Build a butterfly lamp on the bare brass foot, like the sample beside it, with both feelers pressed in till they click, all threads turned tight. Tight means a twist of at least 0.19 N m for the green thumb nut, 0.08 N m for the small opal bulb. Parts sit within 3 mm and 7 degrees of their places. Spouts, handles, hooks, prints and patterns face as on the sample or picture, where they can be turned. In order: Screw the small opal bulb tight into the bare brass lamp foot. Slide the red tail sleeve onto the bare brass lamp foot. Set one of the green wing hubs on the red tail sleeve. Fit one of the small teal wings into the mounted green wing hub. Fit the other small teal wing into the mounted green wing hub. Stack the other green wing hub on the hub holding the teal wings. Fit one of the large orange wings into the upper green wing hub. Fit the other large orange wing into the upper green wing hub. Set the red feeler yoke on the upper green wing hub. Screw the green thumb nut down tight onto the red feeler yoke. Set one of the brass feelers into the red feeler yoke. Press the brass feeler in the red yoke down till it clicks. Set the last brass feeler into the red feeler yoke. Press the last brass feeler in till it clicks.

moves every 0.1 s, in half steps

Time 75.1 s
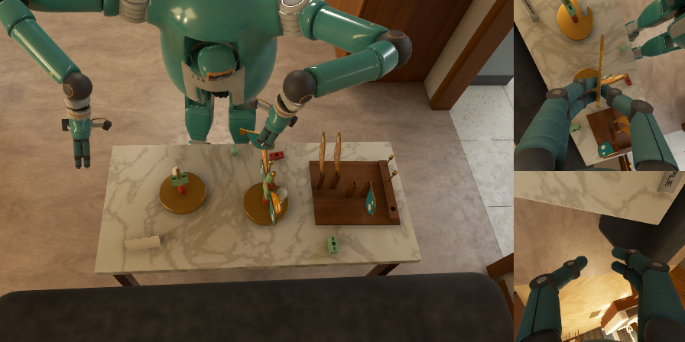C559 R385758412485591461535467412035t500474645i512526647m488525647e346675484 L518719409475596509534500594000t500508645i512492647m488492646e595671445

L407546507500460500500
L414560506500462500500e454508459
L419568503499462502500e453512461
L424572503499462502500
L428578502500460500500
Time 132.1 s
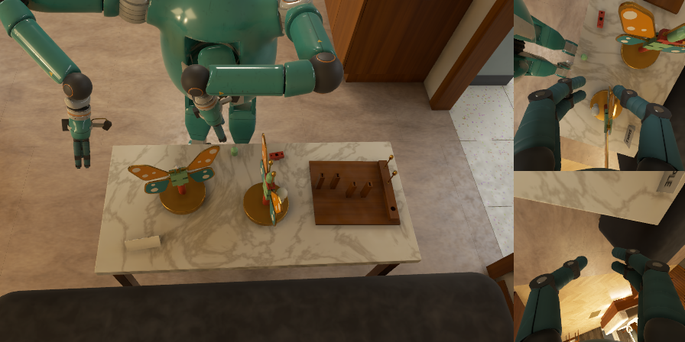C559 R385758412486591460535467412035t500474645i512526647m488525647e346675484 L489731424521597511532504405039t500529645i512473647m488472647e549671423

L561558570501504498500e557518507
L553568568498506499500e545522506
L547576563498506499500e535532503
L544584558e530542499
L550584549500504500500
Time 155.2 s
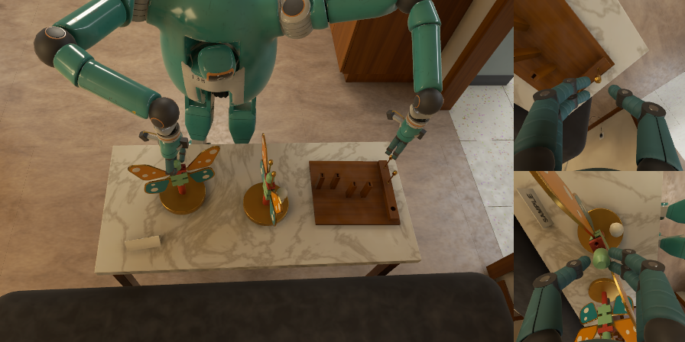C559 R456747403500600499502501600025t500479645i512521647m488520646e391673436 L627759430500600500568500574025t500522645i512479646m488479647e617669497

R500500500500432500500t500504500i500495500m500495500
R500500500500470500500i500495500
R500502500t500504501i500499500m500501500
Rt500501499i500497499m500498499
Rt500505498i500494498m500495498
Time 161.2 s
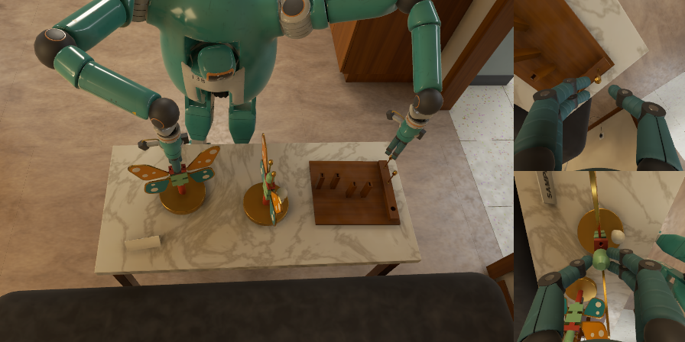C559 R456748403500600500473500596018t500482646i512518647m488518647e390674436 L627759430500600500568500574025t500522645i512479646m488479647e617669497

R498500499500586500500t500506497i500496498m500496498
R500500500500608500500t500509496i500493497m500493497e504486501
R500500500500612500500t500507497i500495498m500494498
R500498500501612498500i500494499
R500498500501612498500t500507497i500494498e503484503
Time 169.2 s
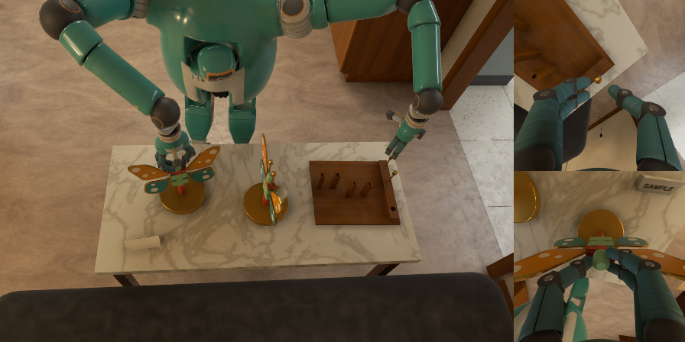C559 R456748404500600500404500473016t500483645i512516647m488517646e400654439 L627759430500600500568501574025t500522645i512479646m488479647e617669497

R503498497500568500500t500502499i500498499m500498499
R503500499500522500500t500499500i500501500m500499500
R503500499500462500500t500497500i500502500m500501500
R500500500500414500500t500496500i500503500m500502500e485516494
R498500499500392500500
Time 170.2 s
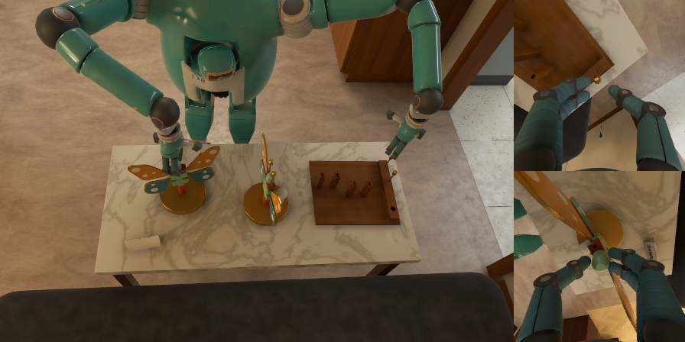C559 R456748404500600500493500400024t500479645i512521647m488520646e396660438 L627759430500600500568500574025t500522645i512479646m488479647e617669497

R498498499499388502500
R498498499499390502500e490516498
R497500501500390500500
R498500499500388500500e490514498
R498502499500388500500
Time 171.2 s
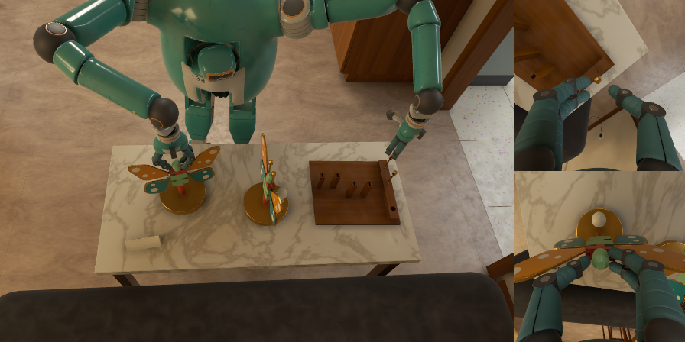C559 R455748403500600500591500540025t500478645i512521647m488521647e391670436 L627759430500600500568500574025t500522645i512479646m488479647e617669497

R501500498500388500500
R501500498497388501500
R500502500497388501500e497512497
R502500501500390500500
R503500499500390500500e501510498
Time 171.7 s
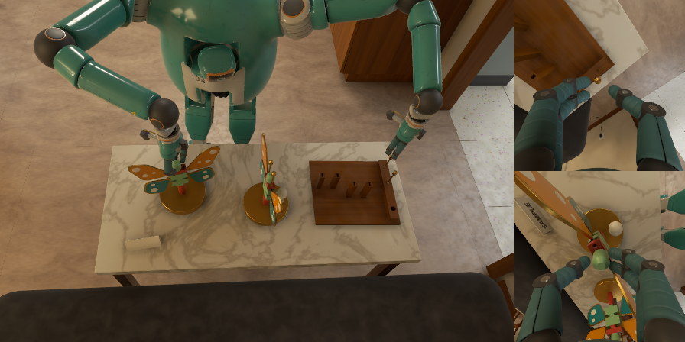C559 R456748403500600500513500599025t500478645i512521647m488521647e390673436 L627759430500600500568500574025t500522645i512479646m488479647e617669497

R503498499500396500500t500503501i500495500m500495500
R502498501500432500500t500504501m500494500
R499504502500470500500t500504500i500494500m500494500
R500500500t500501499i500498499m500498499
Rt500504498i500496498m500497498
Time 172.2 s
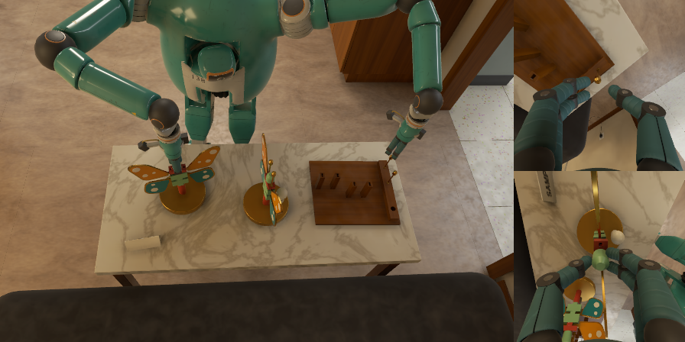C559 R456748403500600500471500596018t500482645i512517647m488517646e390675436 L627759430500600500568500574025t500522645i512479646m488479647e617669497

R501500498t500508497i500494497m500494497
Rt500510496i500492497m500492497
hold
Ri500492498
R500498500500524500500
R500498500500568500500e502488501
R498498499500600500500i500492497
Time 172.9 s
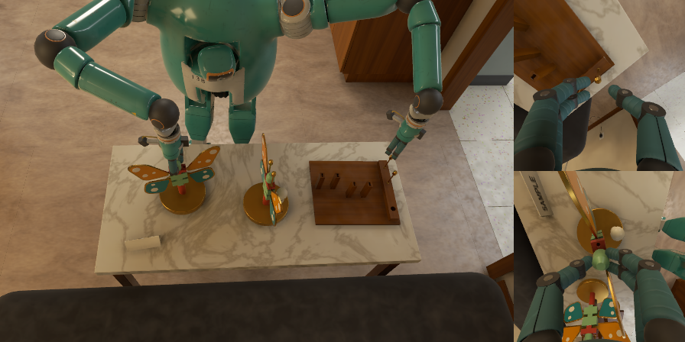C559 R456748403500600500503500600016t500483645i512516647m488516646e390674436 L627759430500600500568500574025t500522645i512479646m488479647e617669497

R498498499500610500500
R498498499500610500500e503484503
R500498500500612500500
R500498500501612498500
R500498500501612498500e503484503
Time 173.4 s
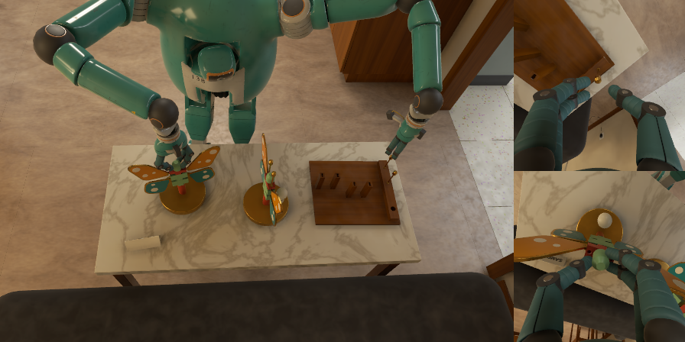C559 R455748403500600500587500549016t500483645i512516646m488516646e391671436 L627759430500600500568500574025t500522645i512479646m488479647e617669497

R500498500500612500500
R500498500500612500500
R500498500501612498500e505484504
R502498501501612498500
R502498501500612500500
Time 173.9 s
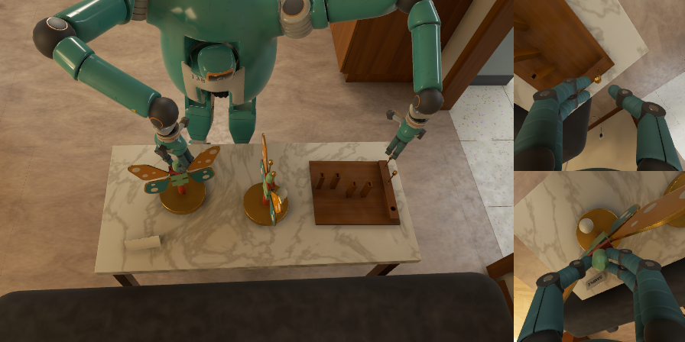C559 R455748403500600499587500450016t500483645i512516646m488516646e392667437 L627759430500600500568500574025t500522645i512479646m488479647e617669497

R502498501502612501500e510480502
R502498501503610499500
R502498501501610498500
R503498499500612500500e511478504
R504498500500612500500
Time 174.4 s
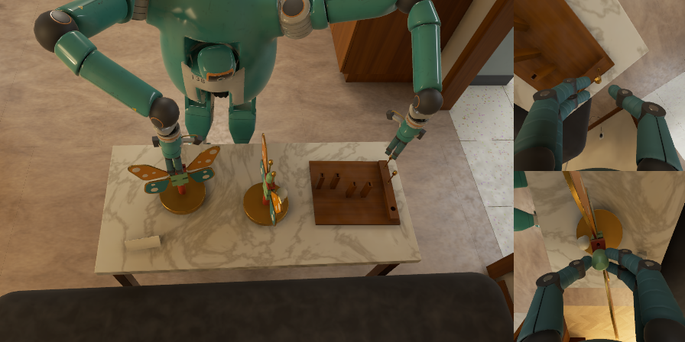C559 R456748404500600500503500400016t500482645i512516646m488515646e395662438 L627759430500600500568500574025t500522645i512479646m488479647e617669497

R504498500500612500500
R504498500501612498500e515478506
R504498500501612498500
R505498498501612498500
R505500498501612498500e518478503
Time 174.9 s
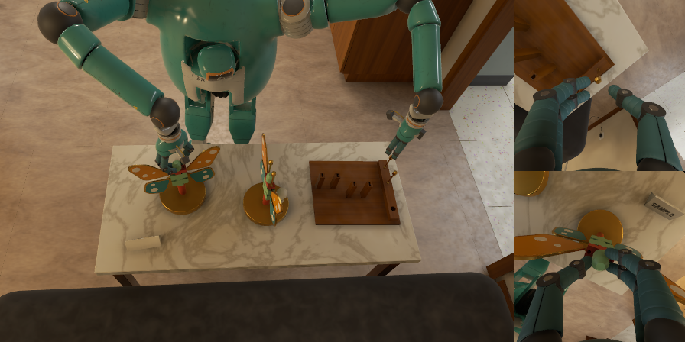C559 R456748404500600500421500438016t500483645i512516646m488516646e398657439 L627759430500600500568500574025t500522645i512479646m488479647e617669497

R503498497500610500500
R503498497500588500500t500504499i500496499m500496499
R503498497501548498500t500499500i500499500m500499500
R503498499501492498500t500498500i500501500m500501500
R502500501500434500500t500497500i500502500m500502500e493512497
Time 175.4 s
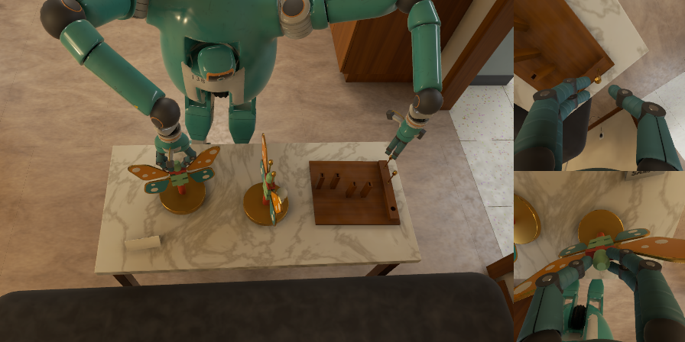C559 R456748403500600500401500483020t500481645i512518647m488518647e401654439 L627759430500600500568500574025t500522645i512479646m488479647e617669497

R502500501499398502500
R500500500499388502500t500499500
R497502501500388500500m500499499e482522495
R497500503500388500500
R497500503500388500500
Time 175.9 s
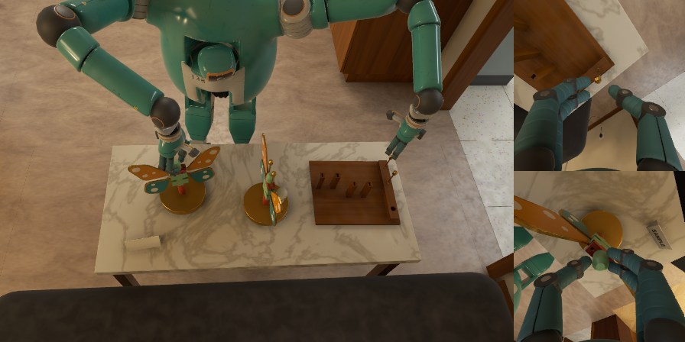C559 R456748404500600500463500407022t500480645i512519647m488519646e397659438 L627759430500600500568500574025t500522645i512479646m488479647e617669497

R497502501499390502500i500501500m500501500e486520497
R498500499498390499500
R498500499500388500500t500499500e490514498
R496502500499388502500
R498500499497388501500i500501499
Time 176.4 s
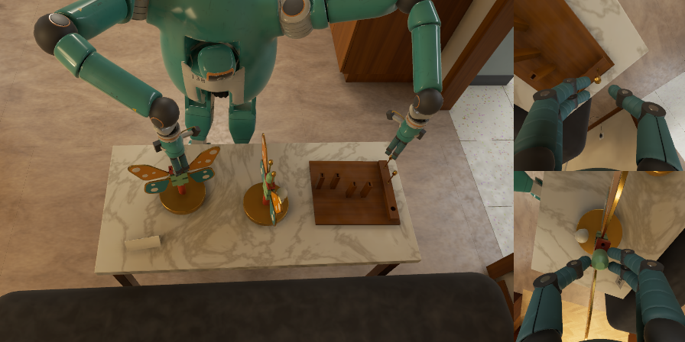C559 R455748404500600499561500421023t500479645i512519647m488520646e394664438 L627759430500600500568500574025t500522645i512479646m488479647e617669497

R498500499500388500500e491516496
R499500497500388500500i500501500m500501500
R499500497499390502500t500499501
R499498497497390501500e496512499
R501500498500388500500
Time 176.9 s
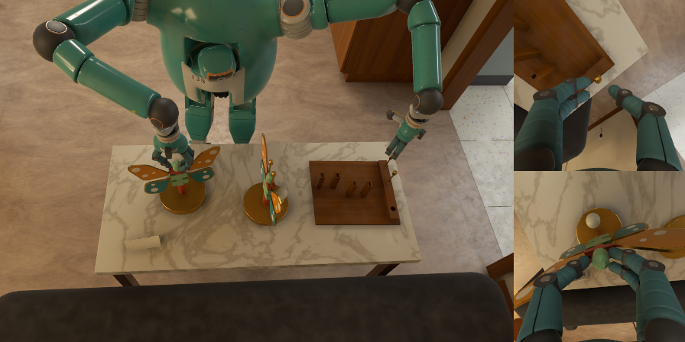C559 R455748403500600499599500511025t500478646i512521646m488521646e392669437 L627759430500600500568500574025t500522645i512479646m488479647e617669497

R501500498500388500500e498512499
R500502500499388502500
R503500499498390499500
R503502499500390500500e497512497
R501500498499388502500
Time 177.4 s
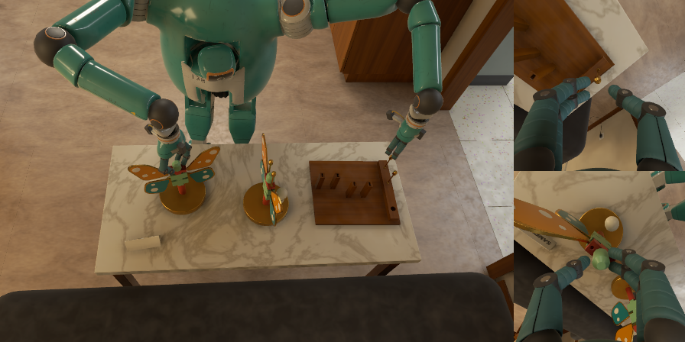C559 R456748403500600500542500591026t500478646i512521646m488521646e391673436 L627759430500600500568500574025t500522645i512479646m488479647e617669497

R502498501499388502500
R502500501500388500500e498510499
R500500500498412499500t500506500i500495500m500496500
R500500500498454499500
R500502500500506500500t500506500i500495500m500496500
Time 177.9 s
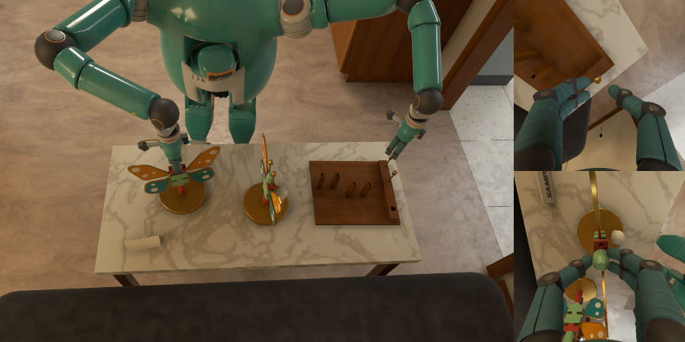C559 R456748403500600499473501596019t500482646i512517647m488518646e390675436 L627759430500600500568500574025t500522645i512479646m488479647e617669497

R500500500500556500500t500501499i500499500m500501500
R500500500500586500500t500505498i500497499m500497499e504488501
R500500500501596498500t500508497i500495498m500494498
R500498500503596499500i500494498
R500498500502596501500i500494498e504486501
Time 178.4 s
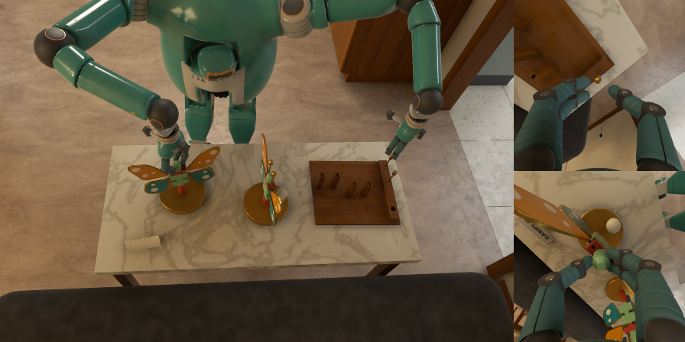C559 R455748403500600500550500587016t500484645i512517647m488518646e390673436 L627759430500600500568500574025t500522645i512479646m488479647e617669497

R500498500500596500500
R500498500500596500500
R500498500500596500500t500508497i500493498e503486503
R502498501500596500500t500510496i500492497m500494498
R502498501501598498500t500511496m500493498
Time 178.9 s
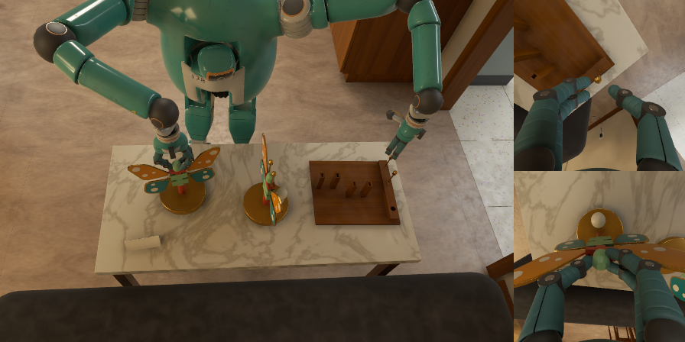C559 R455748403499600500599501517016t500484645i512516646m488517646e392670437 L627759430500600500568500574025t500522645i512479646m488479647e617669497

R502498501501598498500i500492497e504484501
R502498501500584500500
R503498499500560500500
R503498499500536500500
hold
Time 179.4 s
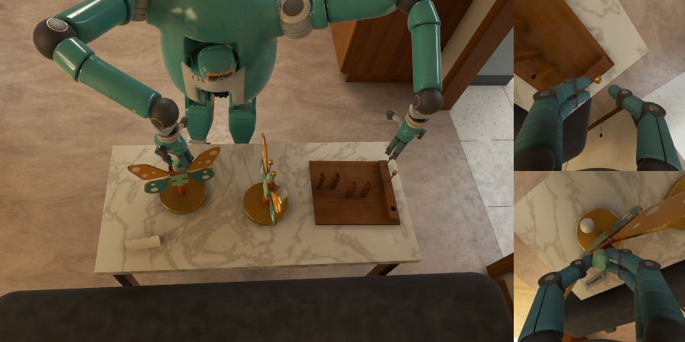C559 R455748404499600500592500461015t500484645i512516646m488517646e392667437 L627759430500600500568500574025t500522645i512479646m488479647e617669497

hold
hold
R503498499501530498500t500518492i500487495m500488496
R502498501501558498500t500528485i500479491m500480492
R504498501500562500500t500530483i500477490m500479491e507486503
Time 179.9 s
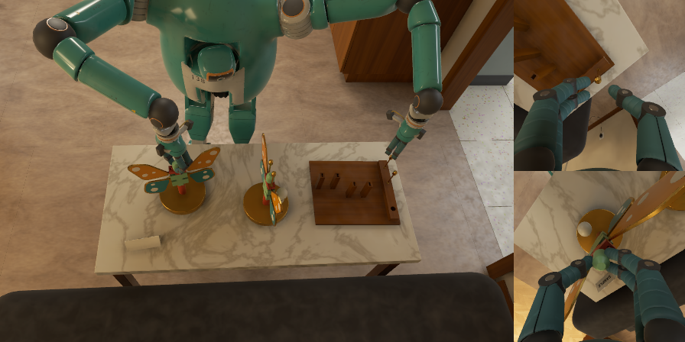C559 R455749404500600500578500438014t500485645i512515646m488515646e392667437 L627759430500600500568500574025t500522645i512479646m488479647e617669497

R504498500500554500500t500530483i500477489m500479491
R504498500498544499500
R504498500498532499500
R503496499500518500500m500478490
R503496499
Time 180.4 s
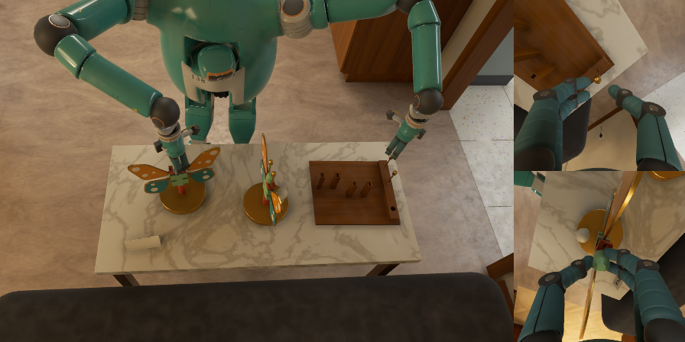C559 R456749404499600500557500418013t500485645i512513646m488516646e394665437 L627759430500600500568500574025t500522645i512479646m488479647e617669497

hold
hold
R503496499501530498500
R503496497501558498500e507486503
R503496497500562500500i500481491
R503496497500554500500
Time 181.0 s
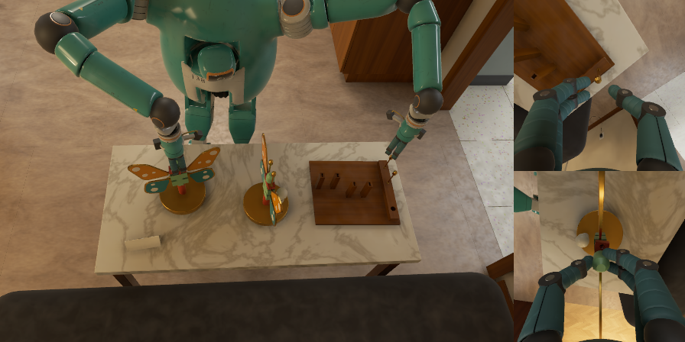C559 R456749404500600500529500404013t500485645i512512645m488516646e395663438 L627759430500600500568501574025t500522645i512479646m488479647e617669497

R503496497500544500500
R503496497500534500500
R501496498500520500500
R501496498i500483492m500476489
hold
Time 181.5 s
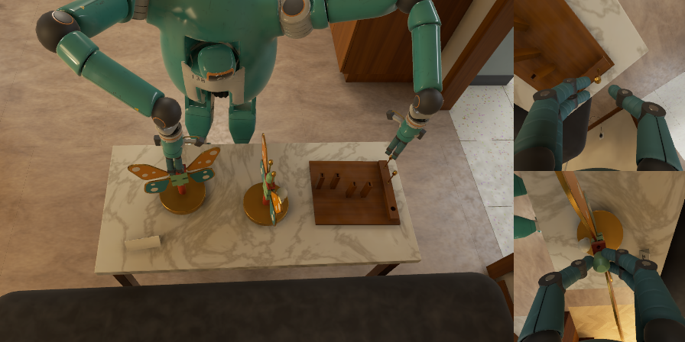C559 R456749404499600500505500400012t500485645i512511645m488518646e396662438 L627759430500600500568500574025t500522645i512479646m488479647e617669497

hold
R499496497t500516493i500492496m500487495
R497496497498494499500t500501500i500500499m500499500
R495496496498456499500t500499500i500502500m500501500
R494498498500414500500t500498500i500502500m500502500e489512500
R494500498500392500500t500498499i500503500m500504500
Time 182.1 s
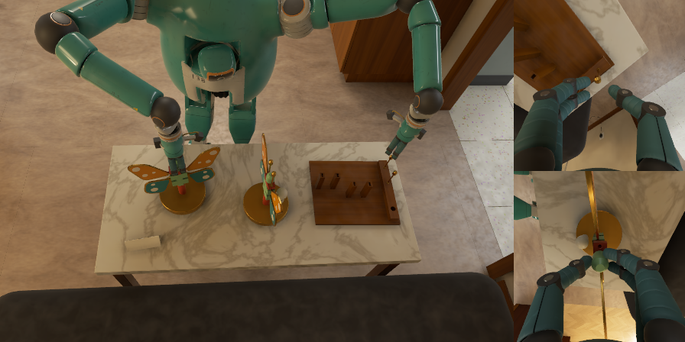C559 R456748404500600499535499406018t500481646i512514646m488519646e394663438 L627759430500600500568500574025t500522645i512479646m488479647e617669497

R496500499500396500500t500501500i500501501m500496500
R497502501500432500500t500501500i500501501
R498500499499470502500e500498500
R500500500m500495500
Rt500512495i500490496m500492497
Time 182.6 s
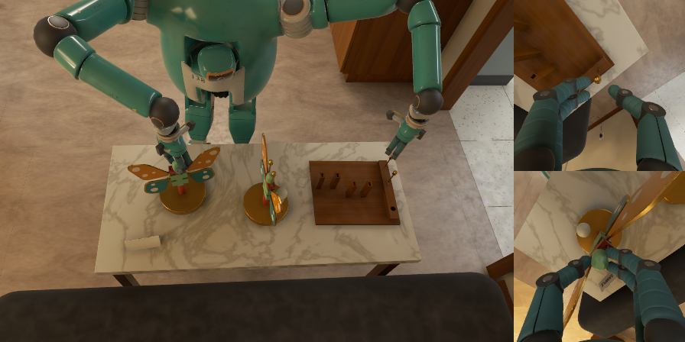C559 R456748404500600499578500437019t500480646i512516647m488516647e393666437 L627759430500600500568500574025t500522645i512479646m488479647e617669497

Rt500524489i500482492m500484493
R500500500500506500500t500526488i500482492m500483492
R502498501500530500500t500522490i500485494m500485494
R502498501501554498500t500522490i500484494m500484493
R502498501501560498500t500523489i500483493m500482492
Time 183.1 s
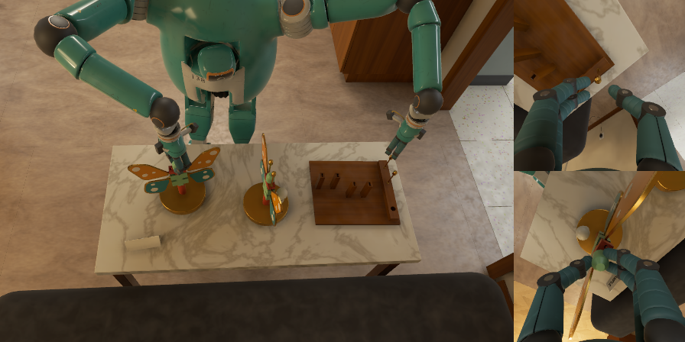C559 R456748404500600500563500422014t500483645i512513646m488515646e393665437 L627759430500600500568500574025t500522645i512479646m488479647e617669497

R502498501500554500500t500526486i500482492m500479490e508486501
R503498499500544500500t500529485i500482492m500476489
R501498498500534500500t500529484m500474488
R499496497500518500500
Ri500486493m500473487
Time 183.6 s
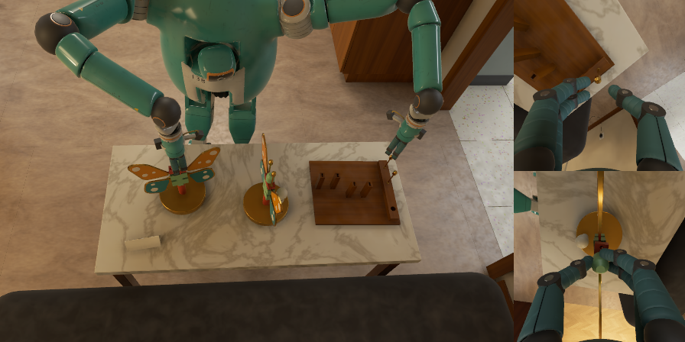C559 R457749404500600499533499406011t500484645i512508645m488517646e395663437 L627759430500600500568500574025t500522645i512479646m488479647e617669497

hold
R496496499500502500500
hold
Rt500523489i500490495m500479491 L500502500t500497500i500503500m500504500
Rt500508497i500497499m500492498 L500518500t500496500i500504500m500505500
Rt500499500i500501500m500501500 L500536500t500496500i500504500m500505500
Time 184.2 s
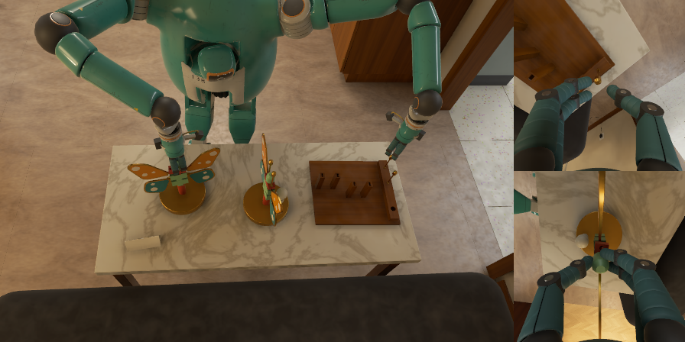C559 R456748404500600499532499405013t500483645i512509645m488518647e394663437 L627762430500600500568500574019t500519645i512482646m488482647e617669496

Rt500498500i500502500m500502500 L499542502501500498500t500500501i500500501m500501500
R498496499t500497500i500502500m500503500 L499538502t500497499i500503499m500503499
R498496499t500497500i500503500m500503500 L498524499t500497500i500503500m500503500
R498492499t500492500i500513500m500506500 L500512500t500495500i500505500m500505500
R500472500t500494500i500516500m500504500
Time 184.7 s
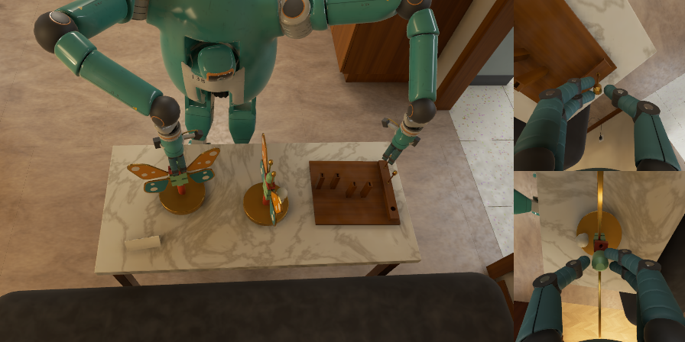C559 R456747404500600499532499405027t500476645i512518646m488523647e394663438 L627769430500600500568500574011t500515645i512486647m488487647e617671493

R497448501i500513501 Lt500496500i500505500m500505500
R481430504493500502500i500505501 Lt500495500i500505500m500505500
R459424506486500503500i500500501e465450540 Li500505500m500505500
R435434503483500504500 Lt500501500i500502500m500502500
R417450498481500505500 L500494500t500497499i500502499m500502499
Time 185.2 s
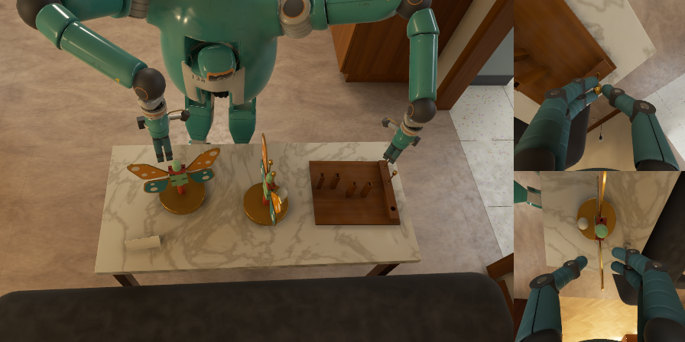C559 R446729404498599489532490406034t500474645i512526647m488525647e387653446 L627769430500600500568500574004t500512646i512490647m488491647e617671493

R405474496481500505500 L498476499t500493497i500504498m500504498
R401488494481500505500 L493454497t500490496i500506497m500505497
R400508494483500504500e434506556 L475438493500496500500t500492496
R402520492483500504500 L454432487500494500500t500492497i500507497m500506498
R404530493483500506500 L430434482500494500500
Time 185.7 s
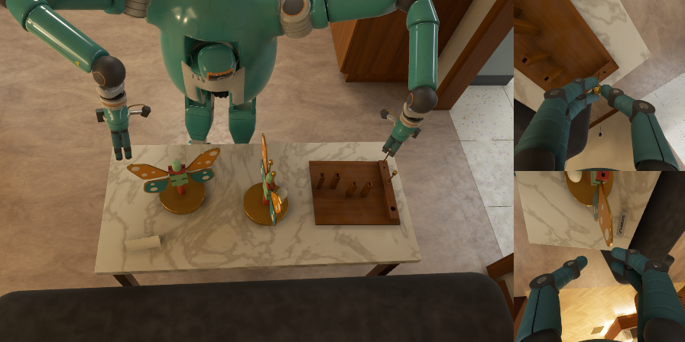C559 R420729402494596472533476409034t500474645i512525647m488525647e368654461 L620755428500600500566500575001t500509645i512490646m488493646e617668497

R404538493483502506500 L416442479499492502500t500493497i500508497
R407540492483502504500 L409448476499490502500m500505498
R411540492485500505500 L405454474500490500500
R427536495488500504500 L404458476500490500500
R446526496490500503500 L404460476499488502500
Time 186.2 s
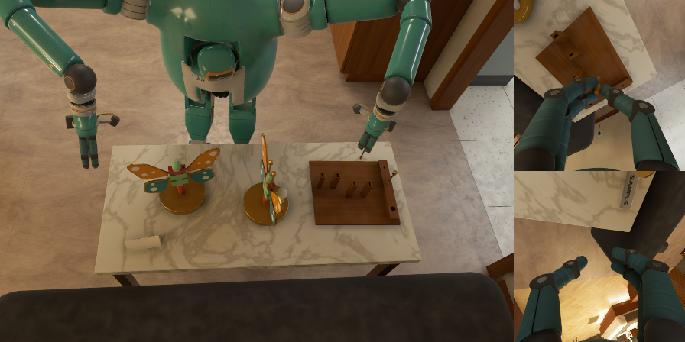C559 R397740401490591460534465413034t500474645i512525647m488525647e355662474 L595741422500600499559500581001t500509645i512490646m488493646e617668493

R471514497 L404460476499488502500
L402460475499488502500
R498500499 L402462477499486502500
L401462479499486502500
L400462481499484502500e480496430
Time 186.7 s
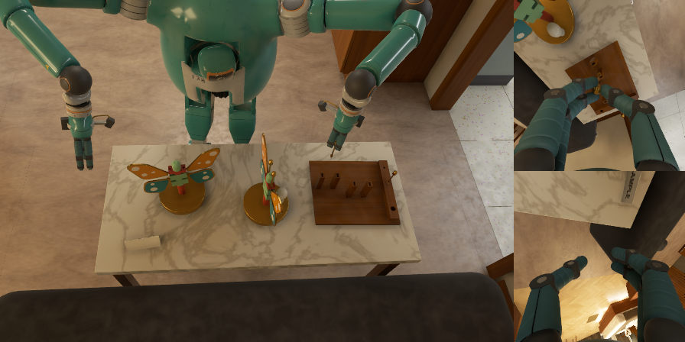C559 R395741400490591459534464413034t500474645i512525647m488525647e353663477 L571732417500600498549501587001t500509645i512490646m488493646e614669478

L402462482499484502500e472490429
L401460484499484502500
L401462485499484502500
L401462485500482500500
L400462487500482500500
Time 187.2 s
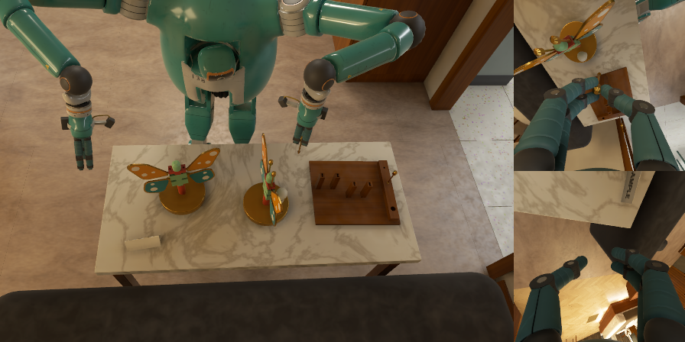C559 R395741400490591459534464413034t500474645i512525647m488525647e353663477 L542720412500600498534502594000t500509645i512490646m488493646e604667458

L399462489499482502500e440478432
Re505492498 L399464489497480501500
L398466491497478501500
L398466491499478502500
L398470491499480502500
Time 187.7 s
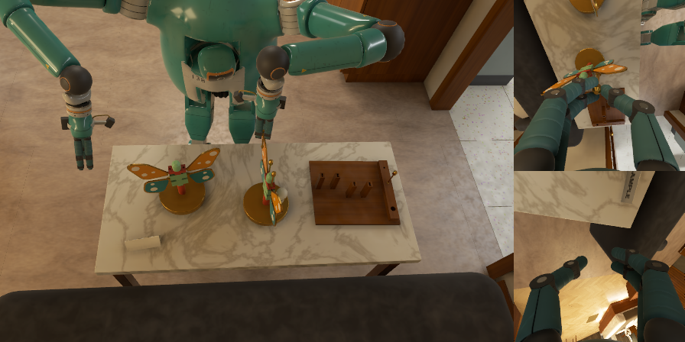C559 R395740400490591459534464413034t500474645i512525647m488525647e354662477 L517712410500600497517503598000t500509645i512490646m488493646e585661441

L396474492497478501500
L394478491497478501500e408474460
L394482491497476501500e403474467
L395490490497476501500e402482471
L395494490497476501500e400488477
